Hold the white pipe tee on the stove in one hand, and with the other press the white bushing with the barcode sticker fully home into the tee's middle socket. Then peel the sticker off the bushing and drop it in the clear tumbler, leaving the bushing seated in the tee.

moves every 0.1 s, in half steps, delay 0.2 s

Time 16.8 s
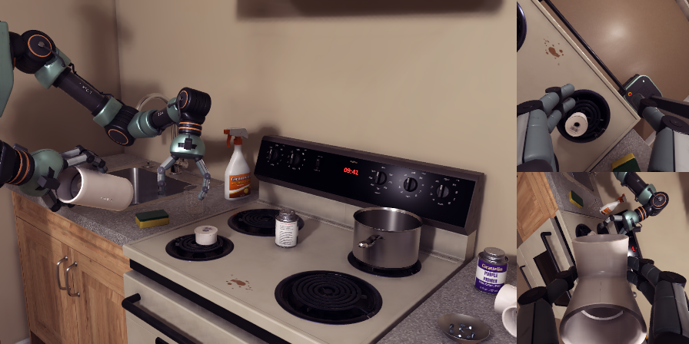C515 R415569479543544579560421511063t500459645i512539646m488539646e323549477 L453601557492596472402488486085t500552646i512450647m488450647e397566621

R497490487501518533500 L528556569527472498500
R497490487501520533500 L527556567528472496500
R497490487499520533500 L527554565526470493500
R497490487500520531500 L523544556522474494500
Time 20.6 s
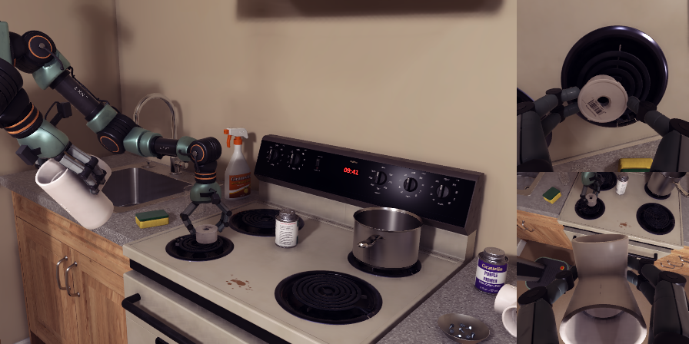C515 R417565468533579552589493454063t500459645i512539646m488539646e329535477 L463634579500600500409500459059t500537638i512461639m488461640e392572617

Lt500474489i500525492m500525492
Lm500523492
Lt500472488i500523493m500522493
L498492500
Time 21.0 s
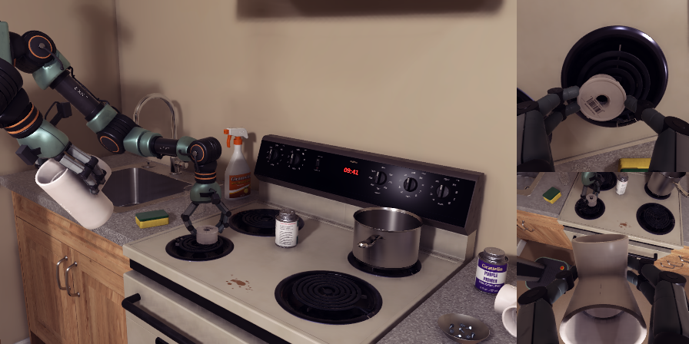C515 R417565468533579552588493454063t500459645i512539646m488539646e329535477 L463634579500600500409500459057t500538639i512463639m488463639e392572617

L498472500
L497446497
L490420488498504502500
L484408472491508504500m500519495
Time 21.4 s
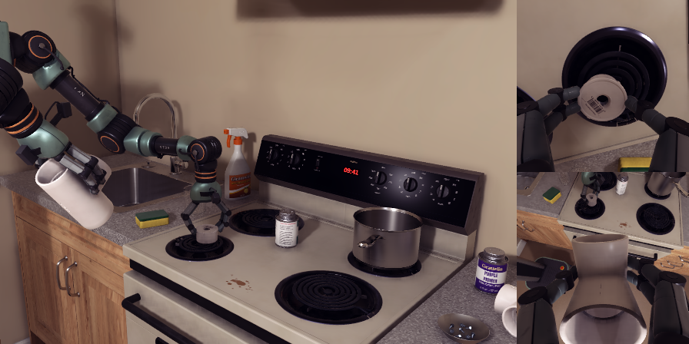C515 R417565468533579552589493454063t500459645i512539646m488539646e329535477 L463629578500600500409500459057t500537639i512463639m488465639e393571618

L478406452485516505500
L469414434480522508500
L464422421478526508500
L463426416476526507500
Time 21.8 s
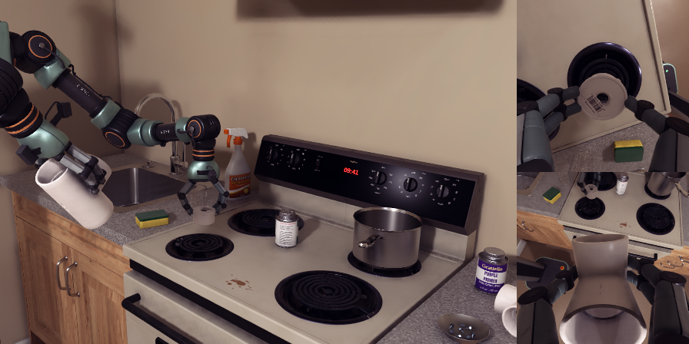C515 R416565468533579552589493454063t500459645i512539646m488539646e329535477 L460613571498600492406495467057t500537638i512462639m488464639e396567619

L463426416474526507500
L462430420474524505500
L462428420472524504500
L464430421473524502500
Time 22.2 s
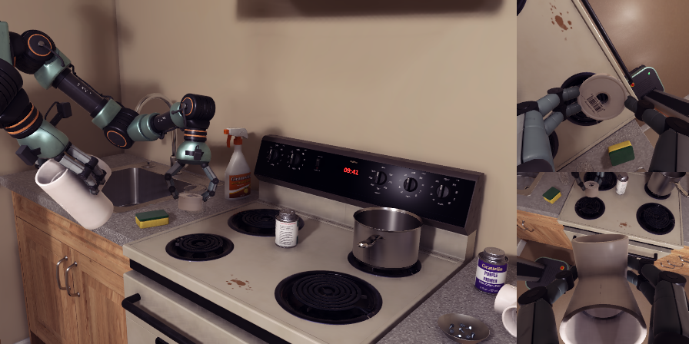C515 R417565468533579552588493454063t500459645i512539646m488539646e329535477 L453598554490597477402487486057t500537638i512462639m488464639e399567613

L464428419473524502500
L462430418473524500500
L462428418471524500500
L462430418472522498500
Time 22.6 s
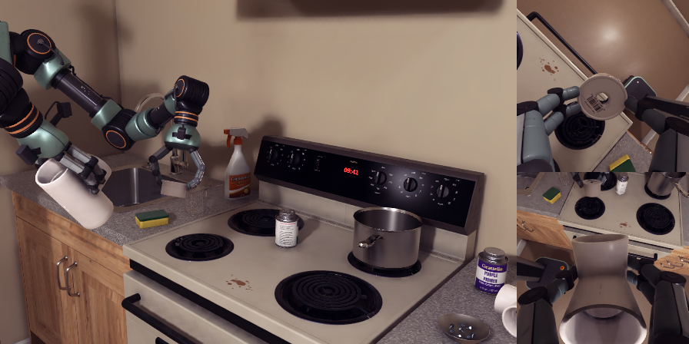C515 R417565468533579552589493454063t500459645i512539646m488539646e329535477 L445582534482590459402485509057t500537638i512462639m488464639e400566603

L462430420470522498500
L462428418470522498500
L462430418470520496500
L463430416468520495500
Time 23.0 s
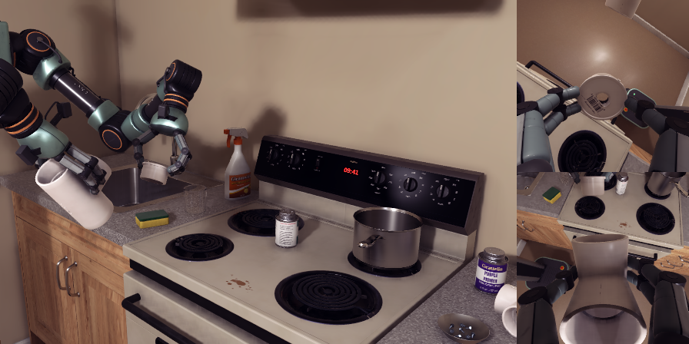C515 R417565468533579552588493454063t500459645i512539646m488539646e329535478 L439570519477581447404489525057t500537638i512462639m488464639e401565592

L460430418469520493500
L462432418469518493500
L465442425473514494500
L469462436478510495500
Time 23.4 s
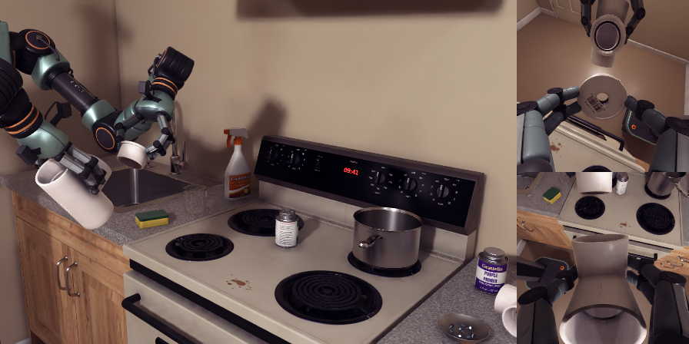C515 R417565468533579552588493454063t500459645i512539646m488539646e329535478 L432556502471569434408500540057t500537638i512462639m488464639e400563580

L472486447486506497500
L479506463
L488510481498502500500
hold
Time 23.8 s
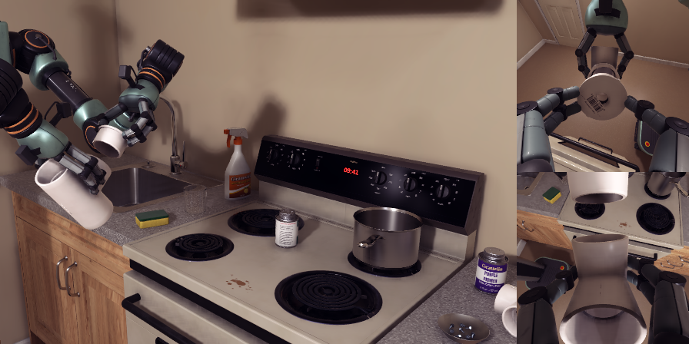C515 R416565468533579552588493454063t500459645i512539646m488539646e329535478 L426550488468561428411508546057t500537638i512462639m488464639e396563572

hold
hold
hold
L496498501
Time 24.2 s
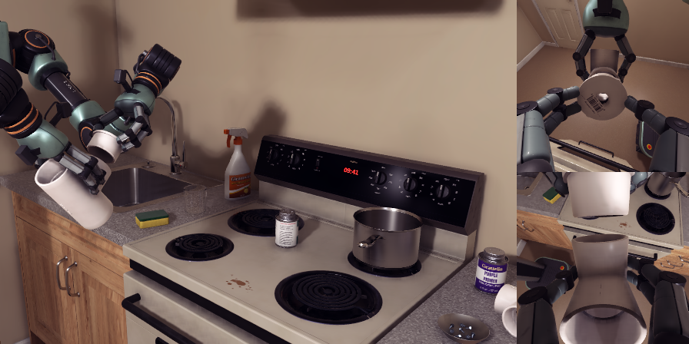C515 R416565468533579552588493454063t500459645i512539646m488539646e329535478 L425551487468561428412508546057t500537638i512462639m488464639e396563571

L494502499500498500500
L493506496498498502500
R496496501 L491508494498498502500
L493506494498498502500
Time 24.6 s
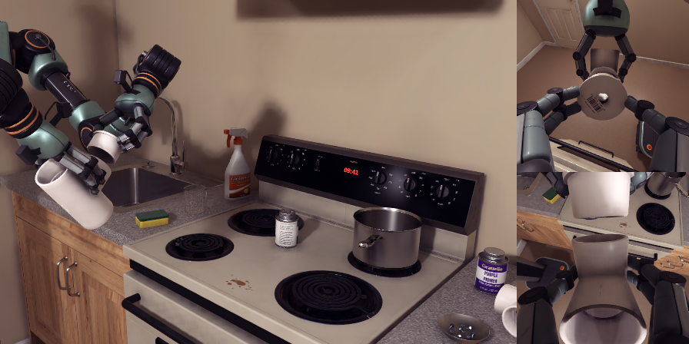C515 R416565468533579552589493454063t500459645i512539646m488539646e329535478 L425552486468560427411508545057t500537638i512462639m488464639e395564571

L493506496498498502500
L493508496498498502500
L491508496498498502500
L491506494498498502500
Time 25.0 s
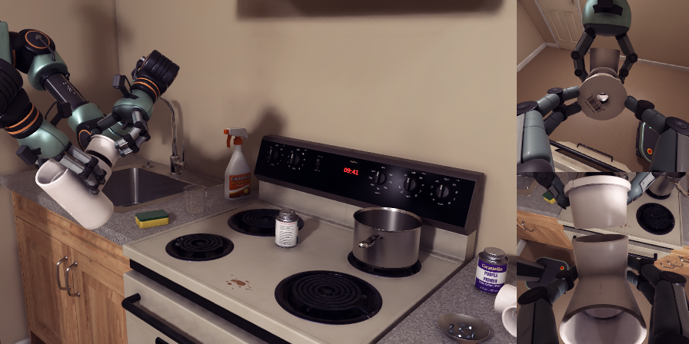C515 R417565468533579552589493454063t500459645i512539646m488539646e329535477 L424554485468559426411507544057t500537638i512462639m488464639e393565572

L491506494
L493506492
L493506492
L493504492
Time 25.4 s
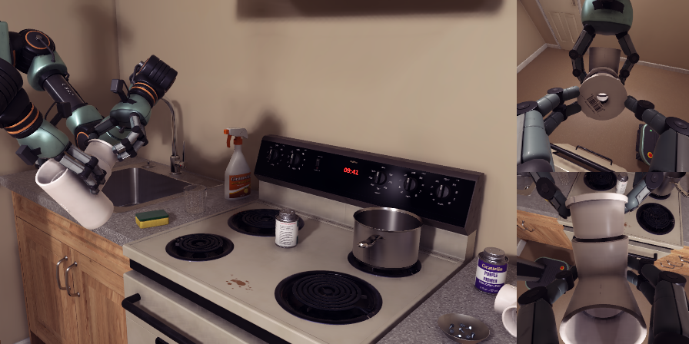C515 R417565468533579552588493454063t500459645i512539646m488539646e329535477 L423556484468558425410507543057t500537638i512462639m488464639e392567571

L491504492
L491504492
L491504492
L493504494
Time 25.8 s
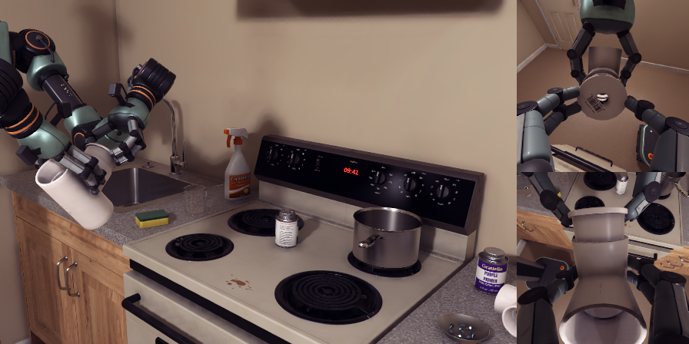C515 R417565468533579552588493454063t500459645i512539646m488539646e329535477 L422558482468558425410507543057t500537638i512462639m488464639e391567570

L495502497
hold
hold
hold
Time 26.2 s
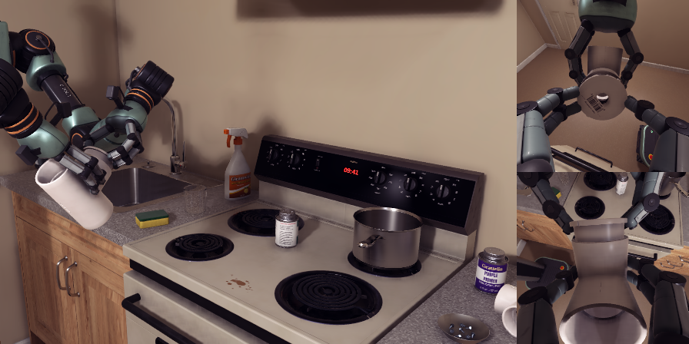C515 R417565468533579552589493454063t500459645i512539646m488539646e329535477 L422558481468558425410507543057t500537638i512462639m488464639e390567569

Lt500485496i500512498m500510499
Lt500501500i500501500m500501500
Lt500501502i500499502m500499502
Lt500502504i500498504m500498504
Lt500502506i500499506m500498506
Lt500506506i500494506m500495506
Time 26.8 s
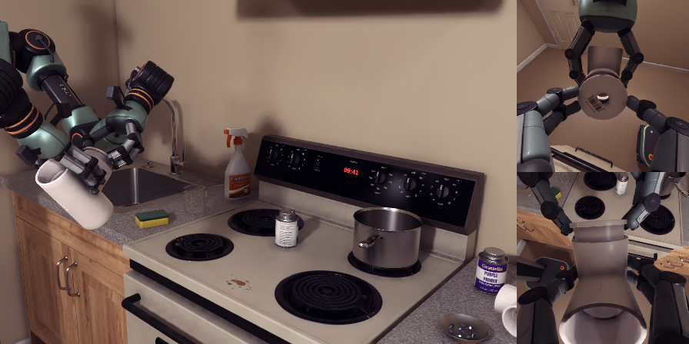C515 R417565468533579552589493454063t500459645i512539646m488539646e329535477 L422558481468558425410507543062t500540641i512460641m488462641e390567569

Lt500506503m500493504
Li500496501
L497494503t500502500i500498500
L500488508m500498500
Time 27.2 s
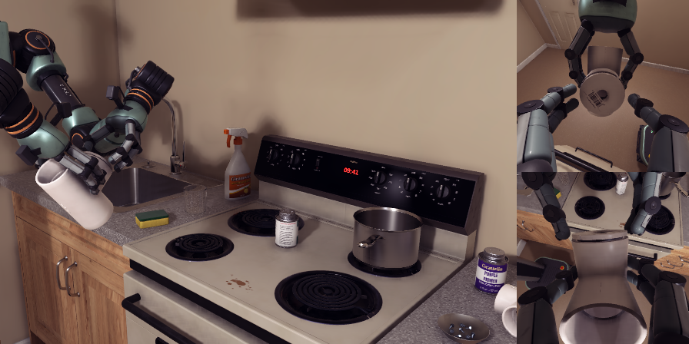C515 R417565468533579552588493454063t500459645i512539646m488539646e329535477 L422558481468558425410507543075t500547646i512454647m488455647e390567569

L502482511502500500500
L502478511508502500500
L502480509509502498500
hold
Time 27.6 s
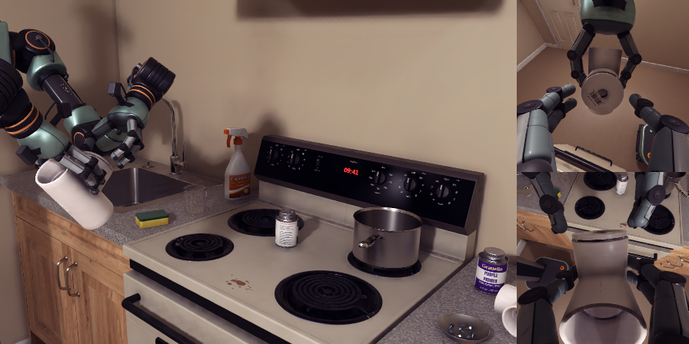C515 R417565468533579552588493454063t500459645i512539646m488539646e329535477 L423556483468560426410506544077t500547646i512453647m488454647e392565569

hold
hold
Lt500493494i500508493m500507493
Lt500489489i500512488m500511488
Lt500489486i500513485m500513485
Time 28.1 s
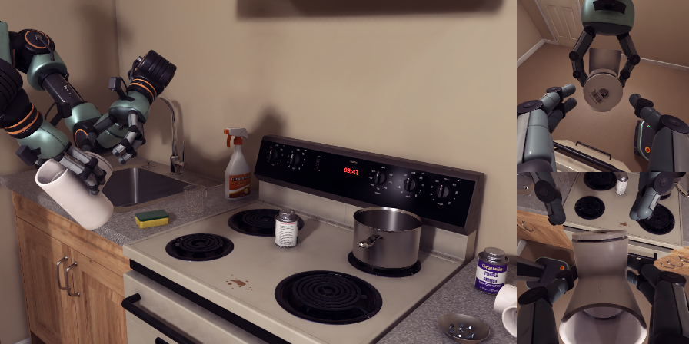C515 R417565468533579552588493454063t500459645i512539646m488539646e329535477 L423555483468561428411506544073t500545645i512456645m488456646e393564568

Lt500490489i500510490m500511490
Lt500492493i500503495m500504494
Lt500495497i500503499m500503498
Lt500499503i500504499m500500499
